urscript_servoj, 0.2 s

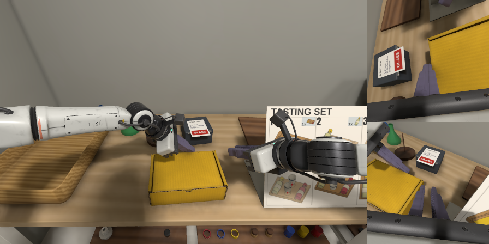R joints 108 57 -122 123 -142 37 70, 552 -157 127, 70 35 -62, 44 -90 -1, 16. L joints 93 23 -108 78 -79 35 -39, 617 -20 67, 34 -54 -77, -93 -10 -34, 0. Torso joints 392. Base. Camera 159 1 500, 83 1 -56, 1 -100 0
servoj([1.8879, 1.0006, -2.1226, 2.1541, -2.4768, 0.6527, 1.2233]) # right
rq_move(223) # right
servoj([1.6228, 0.3946, -1.8805, 1.3614, -1.3853, 0.6088, -0.6782]) # left
rq_move(255) # left
set_torso([0.392])
set_base([0.000, 0.000, 0.0000])

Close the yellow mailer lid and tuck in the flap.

servoj([1.8889, 1.0012, -2.1228, 2.1549, -2.4760, 0.6529, 1.2228]) # right
servoj([1.6655, 0.3929, -1.8572, 1.3365, -1.3229, 0.6635, -0.7195]) # left
rq_move(247) # left
